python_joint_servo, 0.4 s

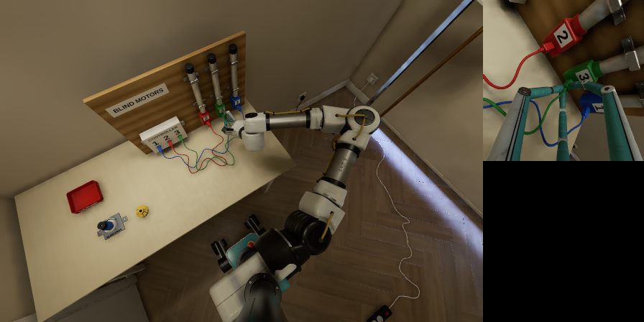R joints 126 67 -121 124 -141 56 -41, 672 -281 74, 82 -3 -58, 26 -88 40, 7, tips 0 -6 199, 16 9 198, -5 1 199. Torso joints 217. Camera 175 -40 911, 30 -20 -93, -56 -83 0
arm.servo_j([2.202, 1.164, -2.118, 2.160, -2.454, 0.973, -0.710])
arm.gripper.move(0.007)
arm.move_thumb(0.000, -0.006, 0.199)
arm.move_index(0.016, 0.009, 0.198)
arm.move_middle(-0.005, 0.001, 0.199)
torso.move(0.217)

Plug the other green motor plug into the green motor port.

arm.servo_j([2.196, 1.138, -2.109, 2.109, -2.440, 0.957, -0.721])
arm.gripper.move(0.000)
arm.move_thumb(0.000, 0.005, 0.195)
arm.move_index(0.005, 0.003, 0.195)
arm.move_middle(0.009, -0.006, 0.193)
